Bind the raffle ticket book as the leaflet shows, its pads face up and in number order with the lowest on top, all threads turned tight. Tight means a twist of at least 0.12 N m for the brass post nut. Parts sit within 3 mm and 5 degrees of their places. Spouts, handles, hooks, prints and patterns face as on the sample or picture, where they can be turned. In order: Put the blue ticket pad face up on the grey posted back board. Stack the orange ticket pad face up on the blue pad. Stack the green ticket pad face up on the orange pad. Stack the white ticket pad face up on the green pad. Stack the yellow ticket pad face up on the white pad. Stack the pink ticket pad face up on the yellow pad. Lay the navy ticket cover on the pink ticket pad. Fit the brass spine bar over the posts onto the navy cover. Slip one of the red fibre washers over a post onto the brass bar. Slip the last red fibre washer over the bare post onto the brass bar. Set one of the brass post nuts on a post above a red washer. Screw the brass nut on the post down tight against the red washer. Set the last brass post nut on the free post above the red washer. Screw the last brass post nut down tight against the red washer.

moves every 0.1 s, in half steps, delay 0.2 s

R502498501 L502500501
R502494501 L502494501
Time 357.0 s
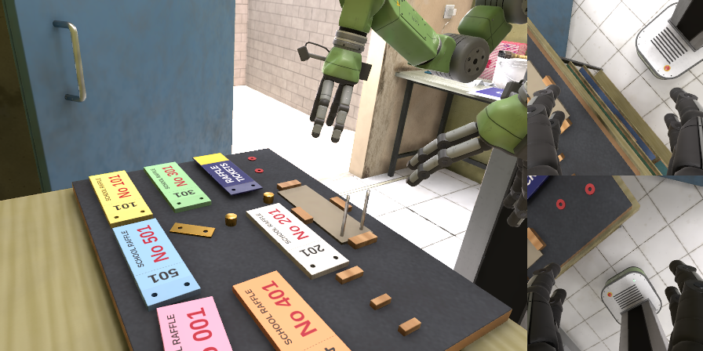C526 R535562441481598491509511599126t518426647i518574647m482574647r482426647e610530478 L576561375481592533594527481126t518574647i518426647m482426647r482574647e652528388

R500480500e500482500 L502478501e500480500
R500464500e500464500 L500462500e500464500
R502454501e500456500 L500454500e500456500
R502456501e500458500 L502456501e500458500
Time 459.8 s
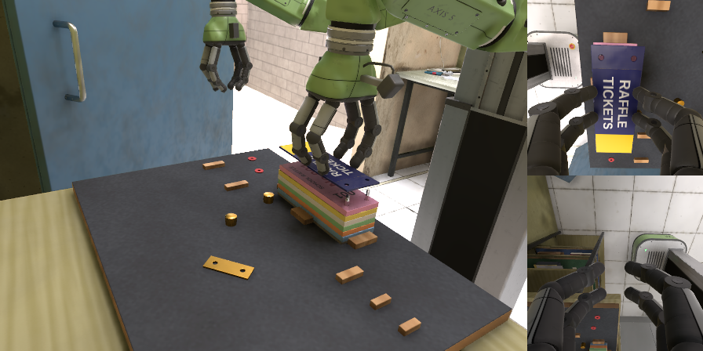C526 R482554484508599488583500556023t518480647i518520647m482520647r482480647e551514489 L529555382499600500414499448041t518528646i518471646m482471646r482531646e604505398

hold
hold
hold
hold
L504500501
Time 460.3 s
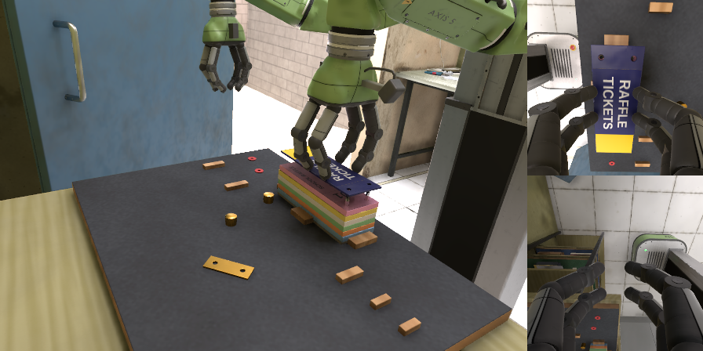C526 R482554484508599488583500556023t518480647i518520647m482520647r482480647e552514489 L529556382500600500414500448041t518528646i518471646m482471646r482531646e604506398

L504502501
L504506499
L504510499
L502514499
L502516501
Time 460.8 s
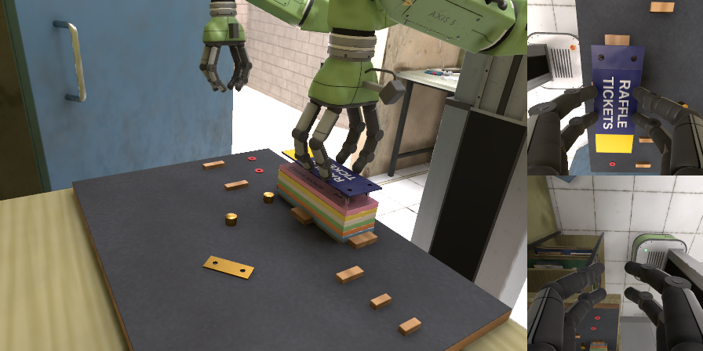C526 R482554484508599488583500556023t518480647i518520647m482520647r482480647e552514489 L530557382500600500414500448041t518528646i518471646m482471646r482531646e604506398

L502516501
L502512499
L504506499
L504502499
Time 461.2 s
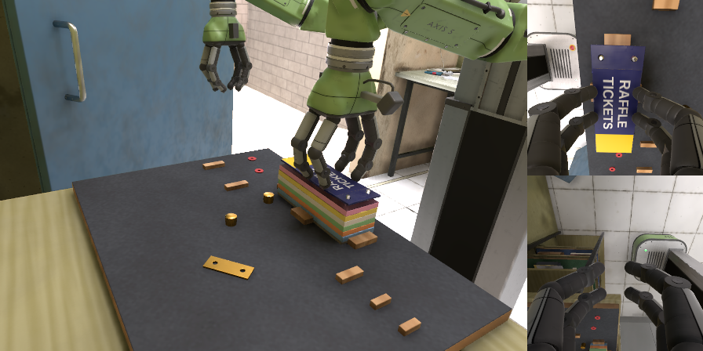C526 R482554484507599488583500556023t518480647i518520647m482520647r482480647e552514489 L530560382500600500414500448041t518528646i518471646m482471646r482531646e605508398

hold
hold
hold
Lt500501500i500502500m500502500r500497499
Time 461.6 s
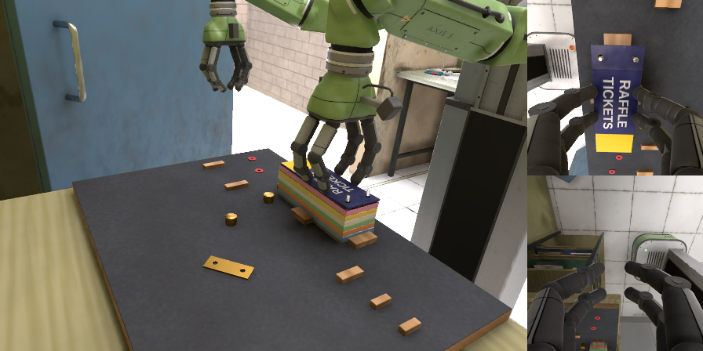C526 R482554484507599488583500556023t518480647i518520647m482520647r482480647e552514489 L530561382500600500414500448041t518528646i518471646m482471646r482531646e605508398

Lt500504500i500498500m500498500r500501500
Lt500506501i500495501m500495501r500503501
Lr500504501
Lm500496500r500503500
L502498499t500502500i500497500m500497500r500503500
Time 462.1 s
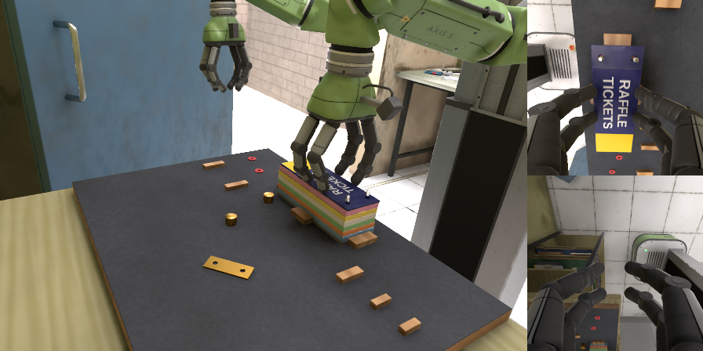C526 R482554484508599488583500556023t518480647i518520647m482520647r482480647e552514489 L530561382500600500414500448046t518531646i518470646m482469646r482531646e605508398

L502492499t500506500i500493500m500493500r500507500
L502486499t500506500m500494500
L502478501r500505500
L504474501
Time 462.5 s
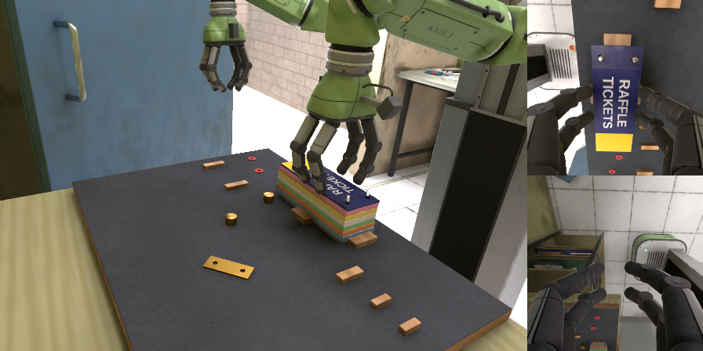C526 R482554484508599488583500556023t518480647i518520647m482520647r482480647e552514489 L530561382500600500414500448055t518536647i518465647m482464647r482535647e605508398

L504476499
L504484499
L502490499
hold
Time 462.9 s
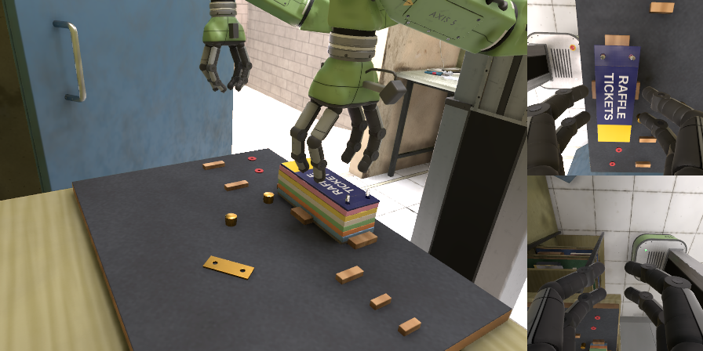C526 R482554484508599488583500556023t518480647i518520647m482520647r482480647e552514489 L530556382500600500414500448064t518540647i518460647m482460647r482540647e604506398

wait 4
L502498501
hold
hold
hold
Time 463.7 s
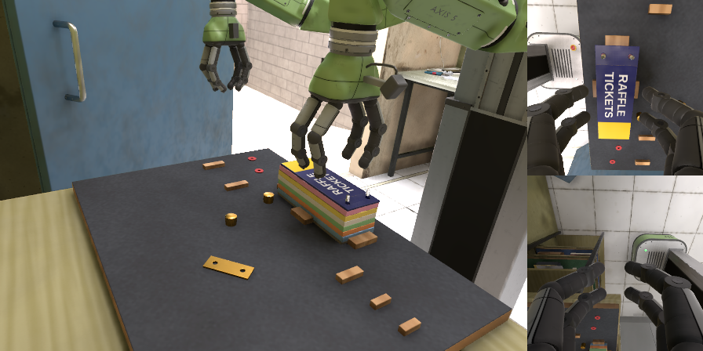C526 R482554484507599488583500556023t518480647i518520647m482520647r482480647e552514489 L530555382500600500414500448064t518540647i518460647m482460647r482540647e604505398

L494496493t500498500i500503500m500503500r500497500
L485494484500502500500t500491499i500513498m500513498r500487498
L470494469500522500500t500497500i500504500m500504500r500496500
L453496453500546500500t500501500i500499500m500499500r500501500
L437498439500558500500t500504501
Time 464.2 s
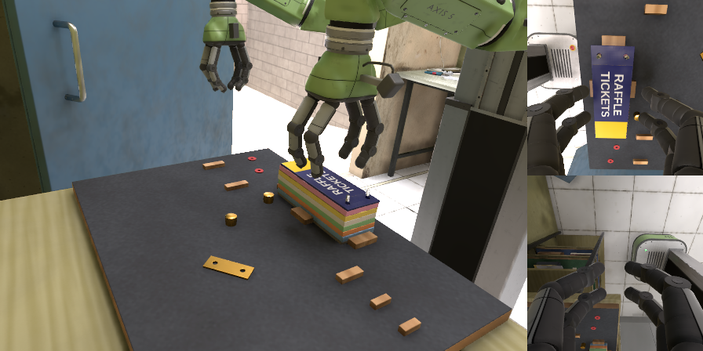C526 R482554484507599488583500556023t518480647i518520647m482520647r482480647e552514489 L528554380500600500414500449058t518538647i518463647m482463646r482537647e602505397

L425498428499562502500t500502500
L420498425499562502500
L425500428499562502500
L435508435499560502500
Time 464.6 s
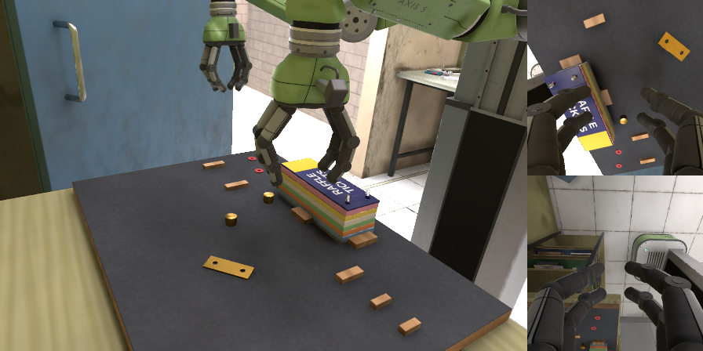C526 R482554484507599488583500556023t518480647i518520647m482520647r482480647e552514489 L514554368501600500401501485059t518538647i518463647m482463646r482537647e587499391

L448524449499552504500
L464544463499532504500
R504498501 L479560477
L491552490499502502500
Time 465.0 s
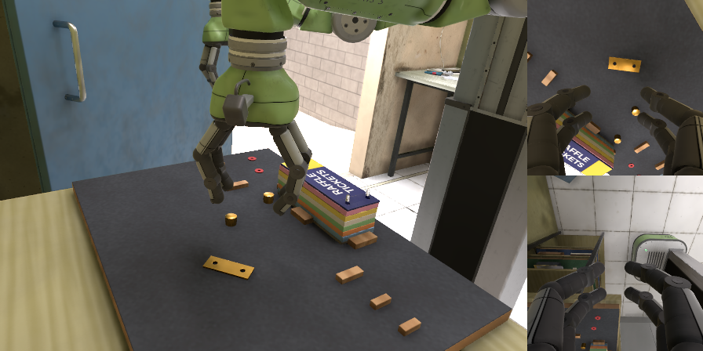C526 R482554484507599488583500556023t518480647i518520647m482520647r482480647e552514489 L499557355501600500404501528059t518538647i518462647m482462646r482538647e572492382

L499536496
hold
L504504501
L504500501
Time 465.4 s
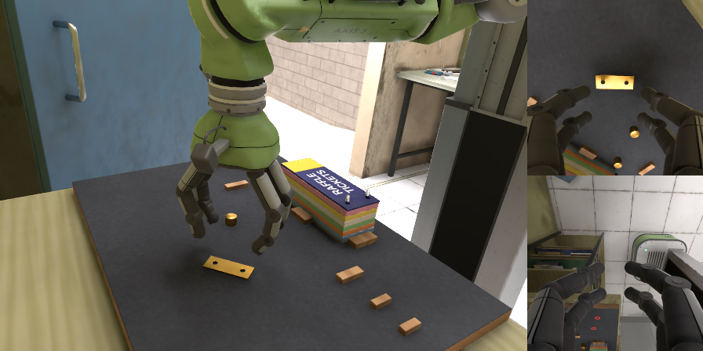C526 R482554484507599488583500556023t518480647i518520647m482520647r482480647e552514489 L496567352501600500406500533059t518538647i518462647m482462646r482538647e567494380

hold
hold
L502506499
L504514501
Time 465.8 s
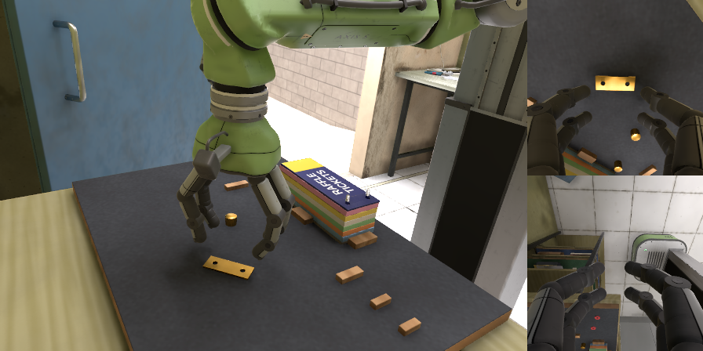C526 R482554484507599488583500556023t518480647i518520647m482520647r482480647e552514489 L496568352500600500406500533059t518538647i518462647m482462646r482538647e568495380

L504522501
L504526501
L504522501
L504516499
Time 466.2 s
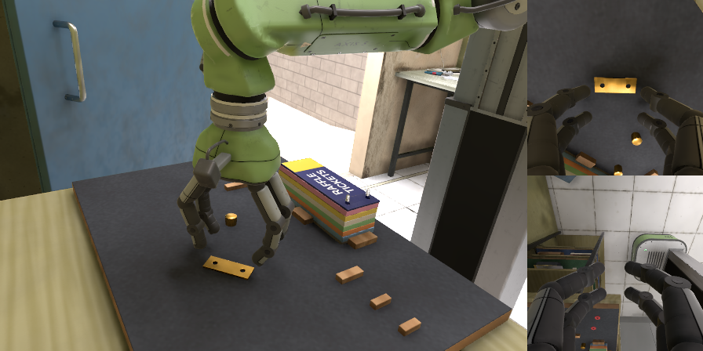C526 R482554484508599488583500556023t518480647i518520647m482520647r482480647e552514489 L496571352500600500406500533059t518538647i518462647m482462646r482538647e568496380

hold
L502500499
Lt500497500i500503500m500503500r500497500
Lt500492500i500509500m500508500r500492500
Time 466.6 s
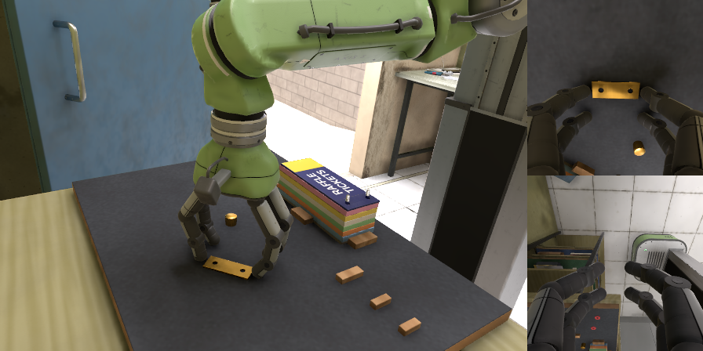C526 R482554484507599488583500556023t518480647i518520647m482520647r482480647e552514489 L496575352500600500406500533060t518538647i518462647m482462646r482538647e567497379

Lt500498500i500503500m500503500r500497500e502510501
Lt500496499i500507499m500507499r500493499
L504500501t500496499i500507499m500506499r500494499
Lm500506499r500493499
Lt500496500m500504500
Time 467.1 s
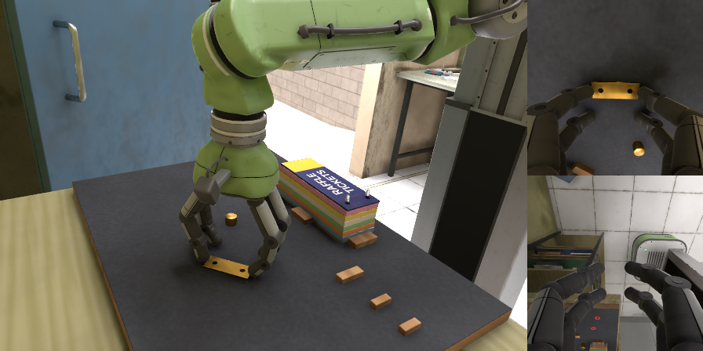C526 R482554484508599488583500556023t518480647i518520647m482520647r482480647e552514489 L496575352500600500406500533050t518533646i518467646m482468646r482532646e567498379

Lt500496500i500506500m500504500r500496500
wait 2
Li500504499
L502500501
L502492501
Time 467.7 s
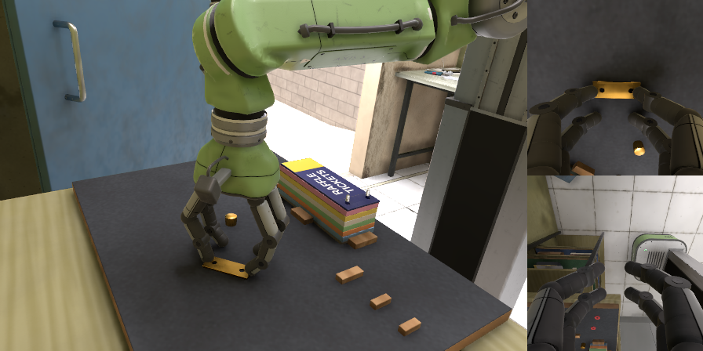C526 R482554484507599488583500556023t518480647i518520647m482520647r482480647e552514489 L496575352500600500406500533041t518528646i518471646m482475646r482525646e567498380

L504478499
L504454499
L507434502
L517426508
L527430513500498500500
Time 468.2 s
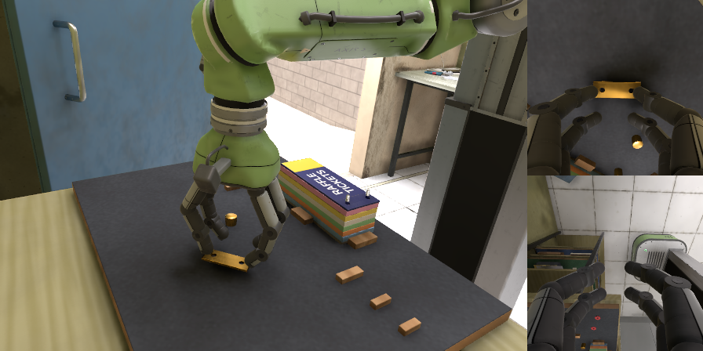C526 R482554484508599488583500556023t518480647i518520647m482520647r482480647e552514489 L496570352500600500406500533041t518529646i518471646m482475646r482525646e568497380

L535446519500484500500
L542466523502468499500
L555482530501456498500
Re498498499 L566492535501450498500e553536526
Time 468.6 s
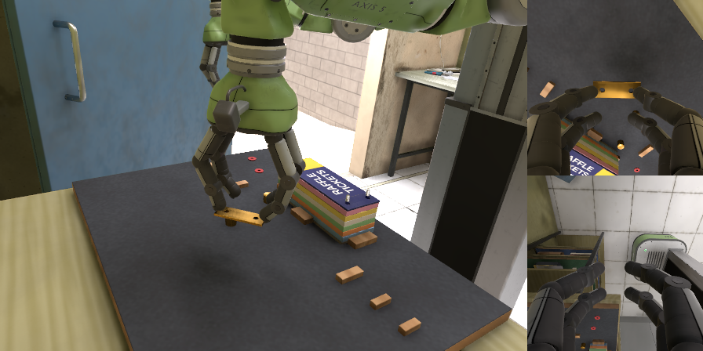C526 R482554484508599488583500556023t518480647i518520647m482520647r482480647e552514489 L501556354499600500404499529041t518529646i518471646m482475646r482525646e574495382

L577498542499446498500e565538531
L582500545499446498500e570532534
L582500547501446498500e572526533
L580502546502448499500e569524530
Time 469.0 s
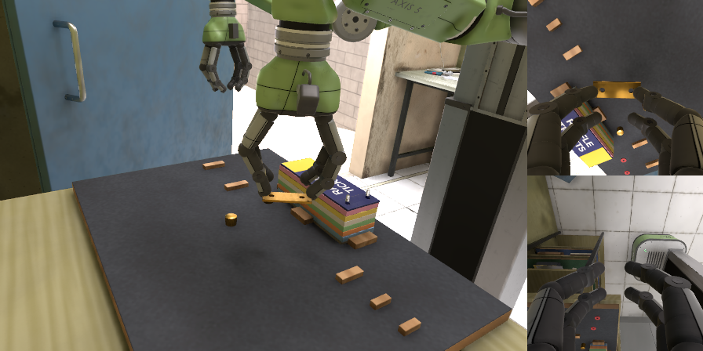C526 R482554484508599489583500556023t518480647i518520647m482520647r482480647e552514489 L514554361499600499400499494041t518529646i518471646m482475646r482525646e587501388

L567502537501452498500e559520524
L552504529501462498500
L532510518501478498500
L519516509
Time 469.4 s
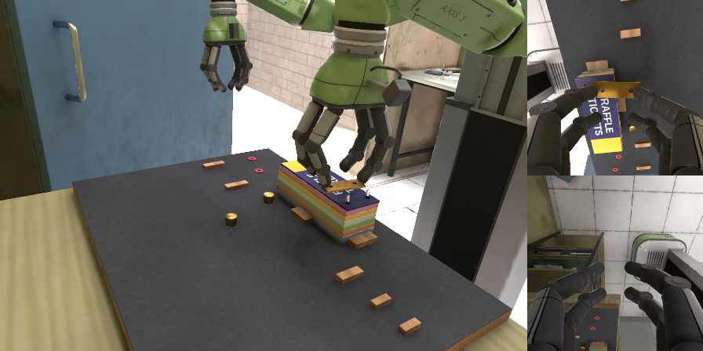C526 R482554484508599488583500556023t518480647i518520647m482520647r482480647e552514489 L530554370499600499410499457041t518529646i518471646m482475646r482525646e602507395

L509510504
hold
hold
L505502503
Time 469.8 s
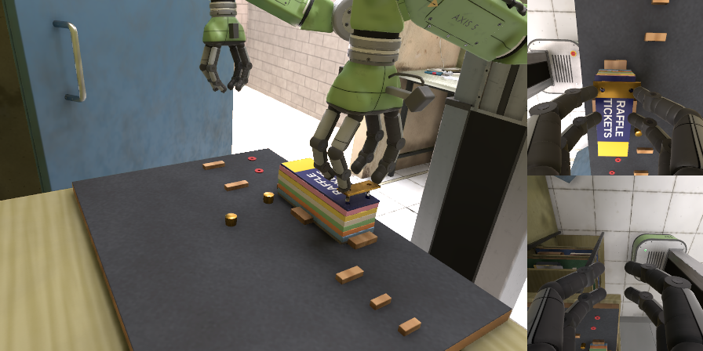C526 R482554484508599488583500556023t518480647i518520647m482520647r482480647e552514489 L535556373500600500414500449041t518529646i518471646m482475646r482525646e607509396

L505506503
L505510503
L502510501
L502512499
